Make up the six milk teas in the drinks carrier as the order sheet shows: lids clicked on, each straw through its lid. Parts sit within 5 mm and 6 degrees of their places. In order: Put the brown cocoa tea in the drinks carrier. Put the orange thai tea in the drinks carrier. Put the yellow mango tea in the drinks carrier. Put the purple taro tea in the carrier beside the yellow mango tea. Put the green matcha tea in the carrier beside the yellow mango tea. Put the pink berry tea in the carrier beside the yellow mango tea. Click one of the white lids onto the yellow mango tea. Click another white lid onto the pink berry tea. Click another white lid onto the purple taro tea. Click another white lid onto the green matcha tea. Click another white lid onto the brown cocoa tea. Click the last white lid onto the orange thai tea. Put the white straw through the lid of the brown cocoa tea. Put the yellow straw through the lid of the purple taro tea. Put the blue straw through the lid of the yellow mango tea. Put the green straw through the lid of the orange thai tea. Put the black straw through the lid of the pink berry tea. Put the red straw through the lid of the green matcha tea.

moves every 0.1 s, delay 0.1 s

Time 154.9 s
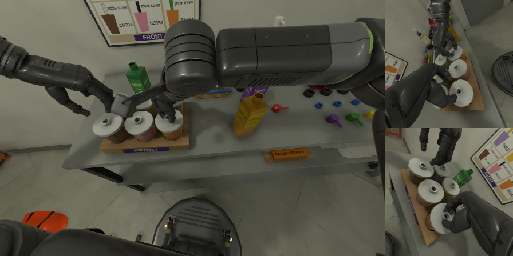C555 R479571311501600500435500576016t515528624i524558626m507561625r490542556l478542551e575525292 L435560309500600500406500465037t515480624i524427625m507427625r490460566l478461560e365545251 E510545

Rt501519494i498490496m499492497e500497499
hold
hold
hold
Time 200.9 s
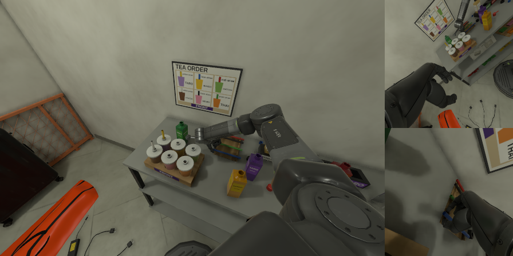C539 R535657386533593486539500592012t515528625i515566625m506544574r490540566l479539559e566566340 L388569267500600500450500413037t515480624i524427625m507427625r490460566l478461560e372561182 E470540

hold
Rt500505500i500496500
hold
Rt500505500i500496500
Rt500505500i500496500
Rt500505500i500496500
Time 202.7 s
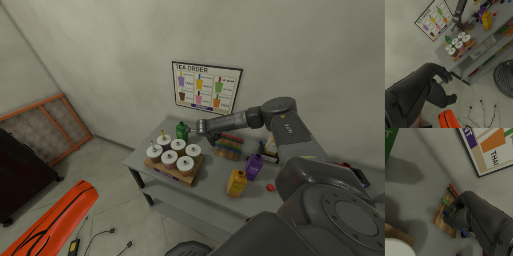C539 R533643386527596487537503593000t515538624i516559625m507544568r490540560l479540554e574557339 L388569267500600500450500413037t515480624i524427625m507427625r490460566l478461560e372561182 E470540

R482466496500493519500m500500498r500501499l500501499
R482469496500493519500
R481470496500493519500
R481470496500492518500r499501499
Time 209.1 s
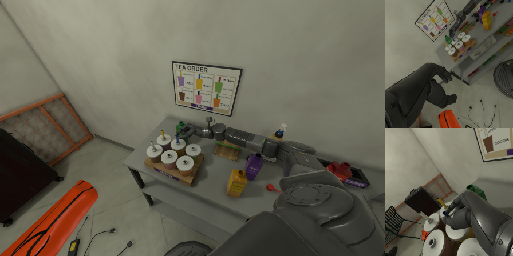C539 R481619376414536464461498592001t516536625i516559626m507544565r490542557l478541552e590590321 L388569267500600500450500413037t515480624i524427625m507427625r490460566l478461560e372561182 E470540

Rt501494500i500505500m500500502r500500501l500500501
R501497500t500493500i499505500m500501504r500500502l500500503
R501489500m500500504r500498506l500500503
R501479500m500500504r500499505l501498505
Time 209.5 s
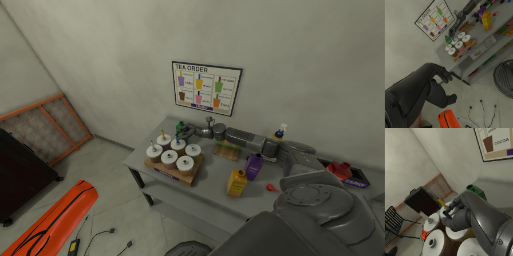C539 R481619376414536464461498592009t516530625i516564626m507544567r490542558l478541553e590589321 L388569267500600500450500413037t515480624i524427625m507427625r490460566l478461560e372561182 E470540

R503471501501501498500t499499500r500500504l501498503
R507469502500502495500m500500502r500500502l500500502
R514479505500505490500m499500502r500500502l500500502
R521493508500507486500m499500502
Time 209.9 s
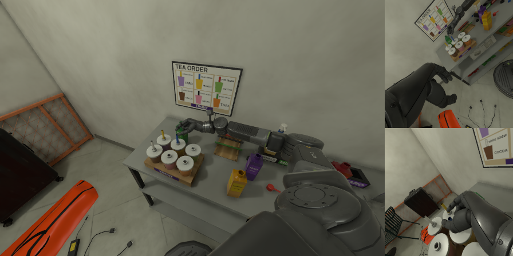C539 R482611377414537465461498592012t515528625i515566626m507544570r490541564l479539558e593581323 L388569267500600500450500413037t515480624i524427625m507427625r490460566l478461560e372561182 E470540

R525504509499508483500m500500502
R526509510499508482500m500500502r500500501
R527511511499509482500e506474500
R526513511500509482500
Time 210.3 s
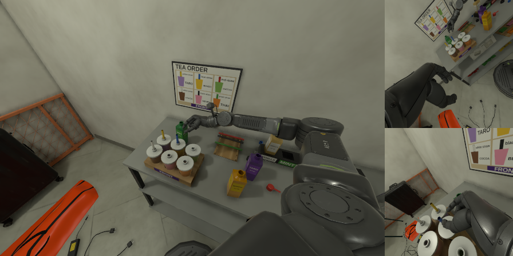C539 R492610381422556473472506596012t515528625i515566626m506544573r490541566l478540559e598566324 L388569267500600500450500413037t515480624i524427625m507427625r490460566l478461560e372561182 E470540

R525513511500509482500
R526514511499509481500
R526513511499509481500
R525513511500509481500
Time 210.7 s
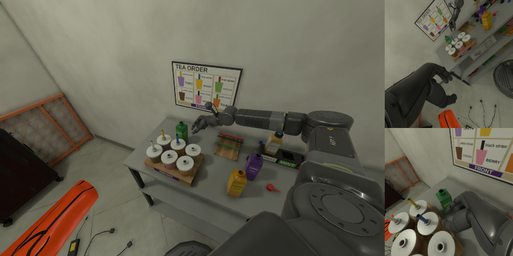C539 R503616386436574482487512598012t515528625i515566626m506544574r490541566l478540559e599560324 L388569267500600500450500413037t515480624i524427625m507427625r490460566l478461560e372561182 E470540

R524514510500509482500
R524513510500509482500
R524514511500509482500
R524514511500508481500
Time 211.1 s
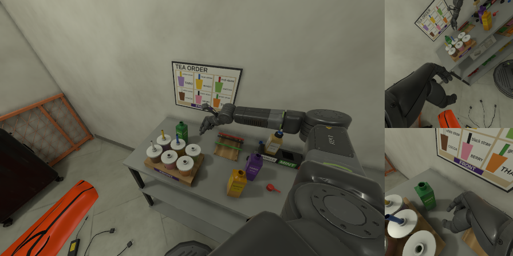C539 R513622390452587488501514599012t515528625i515566626m506544574r490541566l478540559e598560325 L388569267500600500450500413037t515480624i524427625m507427625r490460566l478461560e372561182 E470540

R524515510500508481500
R524514510500509482500
R523516510499509482500e484501511
R524516511499509482500e482501512
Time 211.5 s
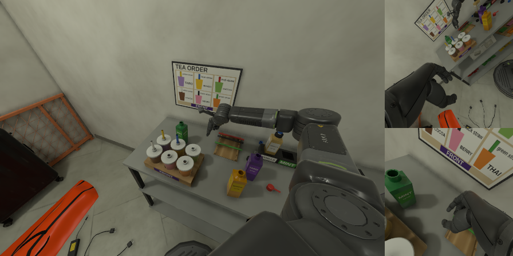C539 R525629395478597493518511598012t515528625i515566626m506544574r490541566l478540559e594561328 L388569267500600500450500413037t515480624i524427625m507427625r490460566l478461560e372561182 E470540

R523516511500508482500
R524519511500508482500
R523526510500508482500
R520532509500508484500
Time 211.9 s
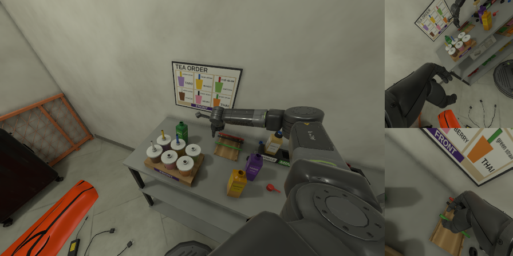C539 R534635399499600493531507595012t515528625i515566626m506544574r490541566l478540559e587562333 L388569267500600500450500413037t515480624i524427625m507427625r490460566l478461560e372561182 E470540

R513532505500505490500
R506526502500502495500
R502515500
R500505499
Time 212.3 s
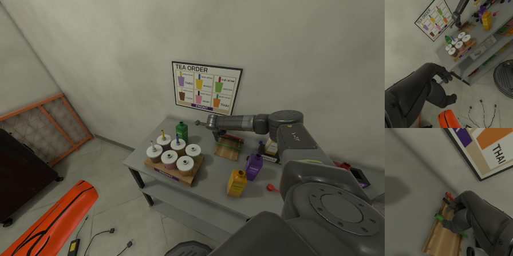C539 R542648402517598492540501592012t515528625i515566626m506544574r490541566l478540559e579568335 L388569267500600500450500413037t515480624i524427625m507427625r490460566l478461560e372561182 E470540

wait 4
R500499500
hold
hold
R500499500
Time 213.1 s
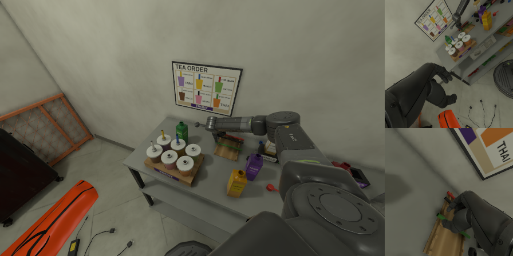C539 R542651402518598492540500592012t515528625i515566626m506544574r490541566l478540559e578569336 L388569267500600500450500413037t515480624i524427625m507427625r490460566l478461560e372561182 E470540

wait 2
R500503499
R500508499
R500511499
R500511499e496502501
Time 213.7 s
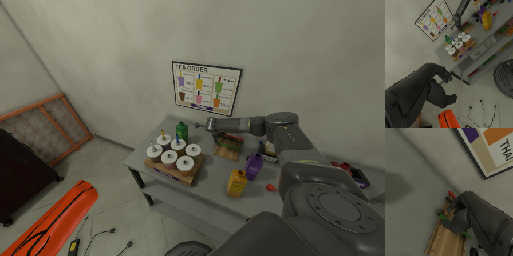C539 R542652402518598492540500592012t515528625i515566626m506544574r490541566l478540559e577570336 L388569267500600500450500413037t515480624i524427625m507427625r490460566l478461560e372561182 E470540

R501510499
R500508500501500501500
R500506499
hold
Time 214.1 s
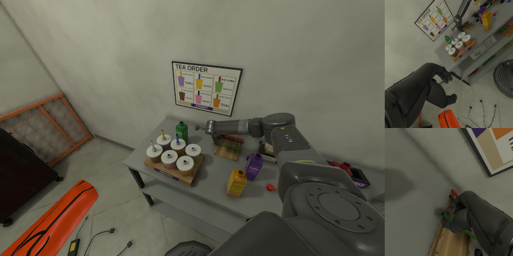C539 R542657402517598493540500592012t515528625i515566626m506544574r490541566l478540559e576571336 L388569267500600500450500413037t515480624i524427625m507427625r490460566l478461560e372561182 E470540

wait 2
Rt500506500i500494500
hold
Rt500506500i501493500
Rt500506500i501493500
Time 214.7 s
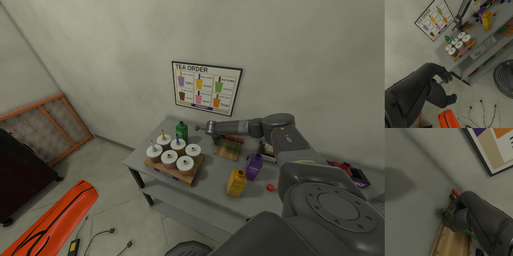C539 R542657402517598493540500592006t515532625i515562626m506544574r490541566l478540559e576571336 L388569267500600500450500413037t515480624i524427625m507427625r490460566l478461560e372561182 E470540

Rt500506500i501493500
Rt500503499i500496499
Rt501507497i501492497m500499499r500500498l501500499
Rt501508496i501492496m500500497r500500497l501500497
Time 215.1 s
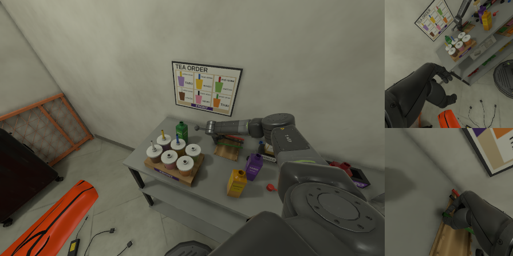C539 R542657402517598493540500592001t515535625i516558627m506544574r490541566l478540559e576571336 L388569267500600500450500413037t515480624i524427625m507427625r490460566l478461560e372561182 E470540

R500494500t501511497i502491497
R500484500m500500497r500500497l501500497
R499471498499498501500t501509498i501492498m500500497r500500497
R496462494497496504500m500500497l500500498
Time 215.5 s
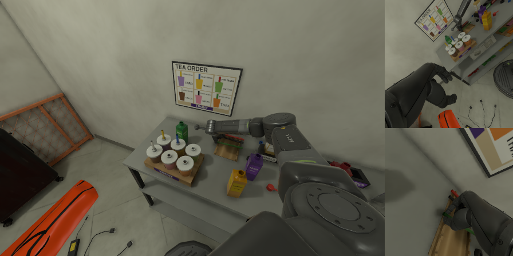C539 R542656402517598493540500592000t515536624i516556626m506544571r490540563l479540557e577570336 L388569267500600500450500413037t515480624i524427625m507427625r490460566l478461560e372561182 E470540

R493459490495493508500i501491497m500500497r500500497l500500498
R490464486494490511500
R488471484493488512500m500500497r500501498l500501498e522484490
R487475484492488513500
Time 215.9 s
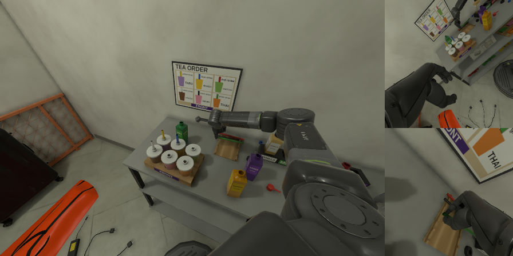C539 R539640399509599489531508595000t515536625i516556626m506544567r490540559l479540554e585564333 L388569267500600500450500413037t515480624i524427625m507427625r490460566l478461560e372561182 E470540

R487477484492488514500
R487479484492488514500r500501499l500501499
R487478484492487514500
R487479484492487513500
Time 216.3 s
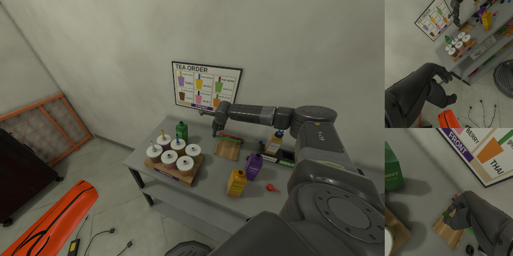C539 R533631392493597478511523597000t515536625i516556626m506544565r490541558l478541552e593559329 L388569267500600500450500413037t515480624i524427625m507427625r490460566l478461560e372561182 E470540

R487480485492488513500
R486480484492488513500
R486480484492488513500
R486480484492488514500
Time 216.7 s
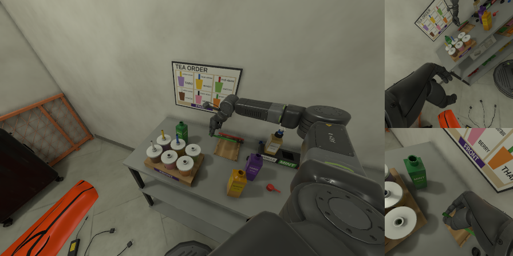C539 R526622385481592465489533594000t515536625i516556626m506544565r490542558l478541552e597558326 L388569267500600500450500413037t515480624i524427625m507427625r490460566l478461560e372561182 E470540

R486480485492488514500
R487480485492488513500
R486481484493488513500
R486481484493488513500
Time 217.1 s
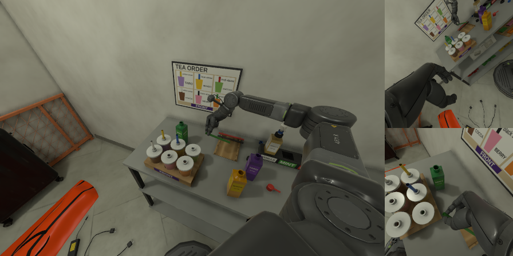C539 R521615379472584453469538587000t515536625i516556626m506544565r490542558l478541552e598558325 L388569267500600500450500413037t515480624i524427625m507427625r490460566l478461560e372561182 E470540

R486481485492488513500
R485480485492487514500
R485481484492487514500
R485480484492488513500
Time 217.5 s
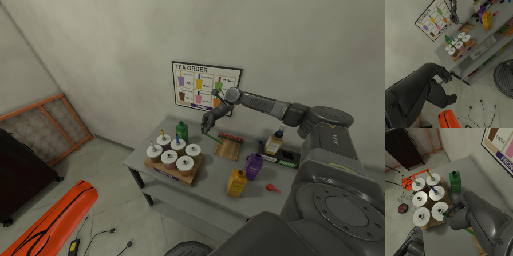C539 R514606371467571438445539574000t515536625i516556626m506544565r490542558l478541552e597559326 L388569267500600500450500413037t515480624i524427625m507427625r490460566l478461560e372561182 E470540

R485481484492488513500e492501506
R485481484492488513500
R485481484492488513500
R484481484492488513500
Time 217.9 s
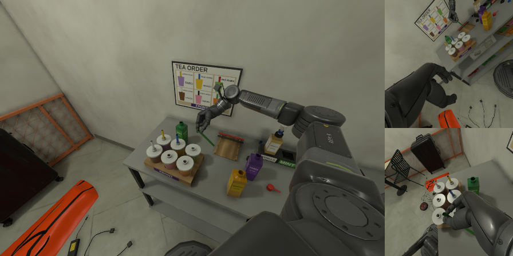C539 R508597364467557425427534559000t515536625i516556626m506544565r490542558l478541552e594559328 L388569267500600500450500413037t515480624i524427625m507427625r490460566l478461560e372561182 E470540

R484482484492488514500
R484482484493488514500
R485482484493488513500
R484482484492488513500
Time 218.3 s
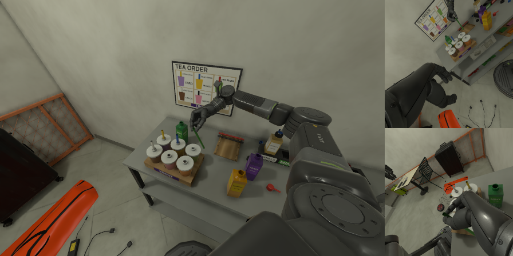C539 R502589357471542414412524542000t515536625i516556626m506544565r490542558l478541552e589562331 L388569267500600500450500413037t515480624i524427625m507427625r490460566l478461560e372561182 E470540

R484483483492487513500
R484484483492487513500e479518507
R485489484493489512500e480522505
R487499486493490511500e480524503
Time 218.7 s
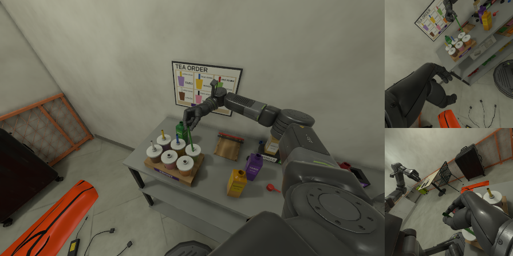C539 R496582350481528406403511523000t515536625i516556626m506544565r490542558l478541552e581567334 L388569267500600500450500413037t515480624i524427625m507427625r490460566l478461560e372561182 E470540

R490508489495492508500e482524501
R495516494497496505500e487522499
R499516498e493517498
R501509499
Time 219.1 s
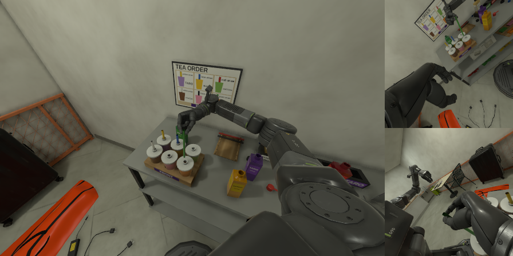C539 R492584346488519403401500512000t515536625i516556626m506544565r490542558l478541552e575577335 L388569267500600500450500413037t515480624i524427625m507427625r490460566l478461560e372561182 E470540

R501502499500500500500
hold
hold
R503502496
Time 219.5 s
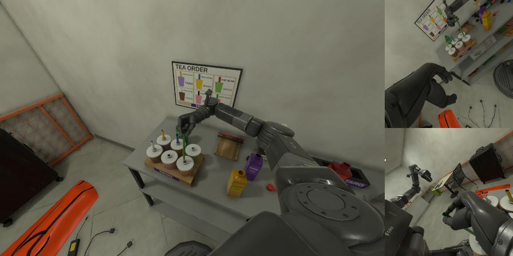C539 R492587346488519403401500512000t515536625i516556626m506544565r490542558l478541552e574579334 L388569267500600500450500413037t515480624i524427625m507427625r490460566l478461560e372561182 E470540

R506504494
R505505495e504507496
R503505498e499509497
R501506499
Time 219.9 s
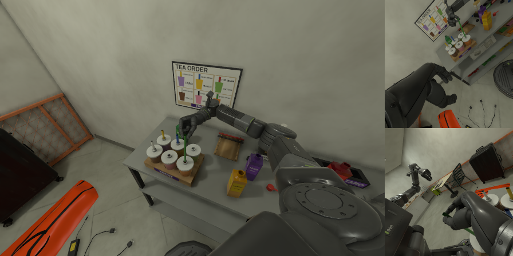C539 R493588345488519403401500512000t515536625i516556626m506544565r490542558l478541552e576580333 L388569267500600500450500413037t515480624i524427625m507427625r490460566l478461560e372561182 E470540

R500505500
R500503500
hold
hold
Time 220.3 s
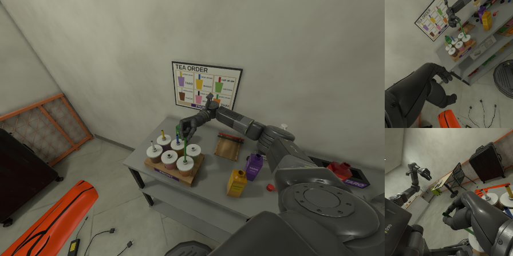C539 R493591345488519403401500512000t515536625i516556626m506544565r490542558l478541552e575583333 L388569267500600500450500413037t515480624i524427625m507427625r490460566l478461560e372561182 E470540

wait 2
R499507500
R498516500499500499500
R497525501498500498500
R497529503498500497500
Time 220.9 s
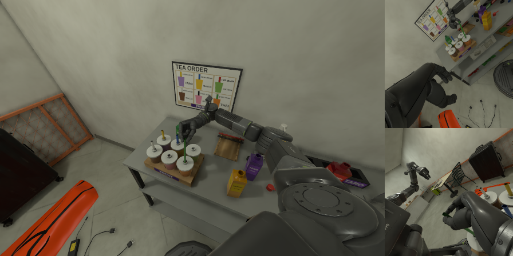C539 R492594345488519402401500512000t515536625i516556626m506544565r490542558l478541552e574584333 L388569267500600500450500413037t515480624i524427625m507427625r490460566l478461560e372561182 E470540

R498532503498500498500
R498533502498500498500
R499533501
R500532500
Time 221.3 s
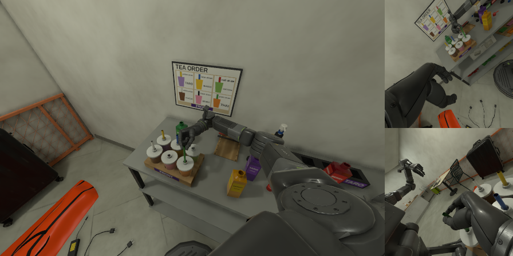C539 R491608346489515402401504512000t515536625i516556626m506544565r490542558l478541552e569589332 L388569267500600500450500413037t515480624i524427625m507427625r490460566l478461560e372561182 E470540

R501525499
R501517499
R501511500e496501501
R501508500
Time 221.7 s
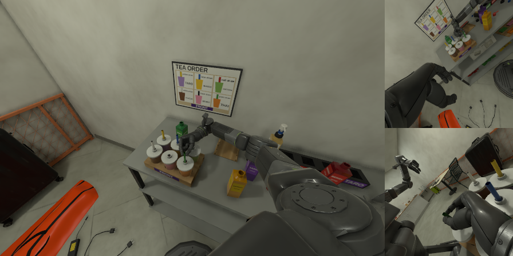C539 R491617346489515402401504512000t515536625i516556626m506544565r490542558l478541552e565593331 L388569267500600500450500413037t515480624i524427625m507427625r490460566l478461560e372561182 E470540

hold
R500500499
hold
hold
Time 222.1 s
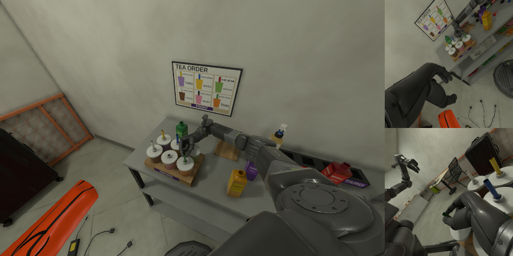C539 R491620346489516402401505512000t515536625i516556626m506544565r490542558l478541552e564593331 L388569267500600500450500413037t515480624i524427625m507427625r490460566l478461560e372561182 E470540

R501499500
Rt501505499i501496499
Rt499500500i500499500
Rt500499500i500501500
Rt500499500i500501500
Rt501498500i500502500
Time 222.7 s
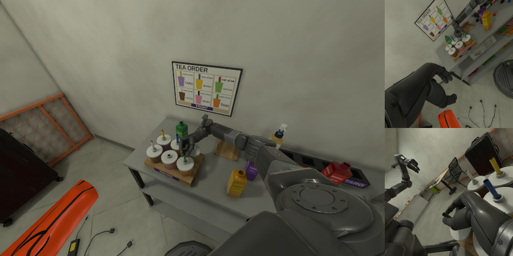C539 R491620346489516402401505512001t515534625i516557626m506544565r490542558l478541552e564593331 L388569267500600500450500413037t515480624i524427625m507427625r490460566l478461560e372561182 E470540

Rt500498500i499503500
Rt500493499i499509499m500499503r500500502l500499501
R501499499500500499500t500495499m500498504r500500504l501498505
R501494499i499505500m500498504r500499503l500499504
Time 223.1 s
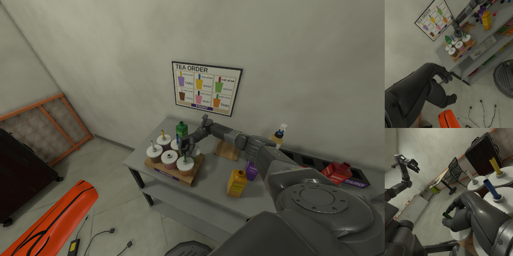C539 R491620346489516402401505512008t515530625i515563625m506543567r490542559l478541553e564593331 L388569267500600500450500413037t515480624i524427625m507427625r490460566l478461560e372561182 E470540

R501484500500500500500t500499500m500499504
R502474502501501500500m500500502r500500502l500500502
R505469504502502498500m500500502r500500502
R510473509504505494500m500500502r500500502
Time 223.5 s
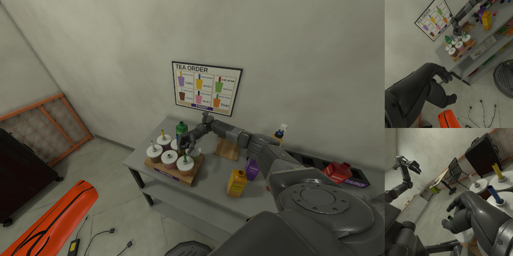C539 R492613346488517402401506513012t515527624i515566626m506542571r490541562l478540557e567591332 L388569267500600500450500413037t515480624i524427625m507427625r490460566l478461560e372561182 E470540

R515484515506508489500r500500502l501500502
R518496519508510486500m500501502r500500502
R519503520508510485500
R518505520508510486500r500499501l500499501e517481500
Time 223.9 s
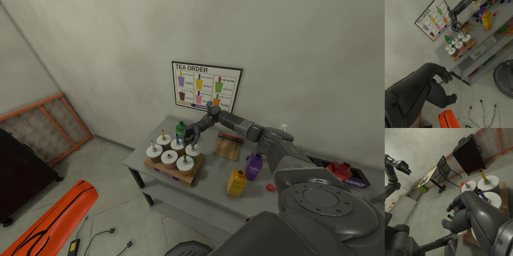C539 R497608353481528406405519525012t515527624i515566626m507542573r490541565l479540559e575584332 L388569267500600500450500413037t515480624i524427625m507427625r490460566l478461560e372561182 E470540

R518507521509510486500m500501501r500499501
R518507521509511485500
R518507520509511485500
R518507520509511485500
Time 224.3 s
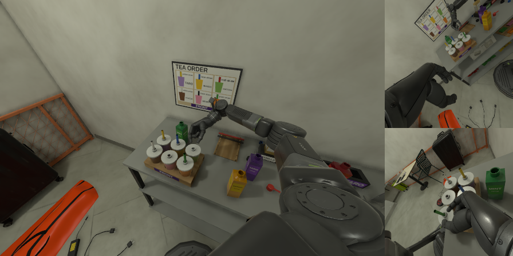C539 R504612362475543413416534541012t515527624i515566626m507543574r490540566l479539560e581577332 L388569267500600500450500413037t515480624i524427625m507427625r490460566l478461560e372561182 E470540

R518508520509510485500
R518508520509510485500
R517508520509511485500
R518508520509511485500
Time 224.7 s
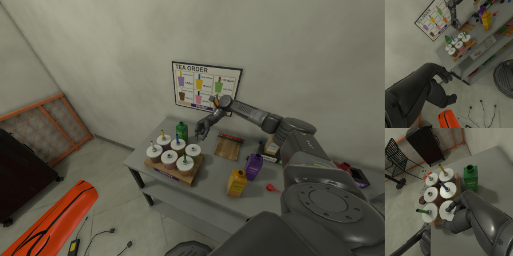C539 R511616371474559424431544558012t515527624i515566626m507543574r490540566l479539560e586573331 L388569267500600500450500413037t515480624i524427625m507427625r490460566l478461560e372561182 E470540

R517508519509510486500
R517509520509511485500
R516508519509511485500
R516508520509511485500
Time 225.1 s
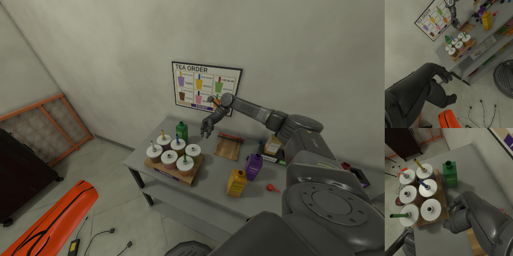C539 R518620380476573436451548573012t515527624i515566626m507543574r490540566l479539560e588569330 L388569267500600500450500413037t515480624i524427625m507427625r490460566l478461560e372561182 E470540

R517509520509510485500
R517509520509510485500
R516509519509510485500
R515509519510511486500
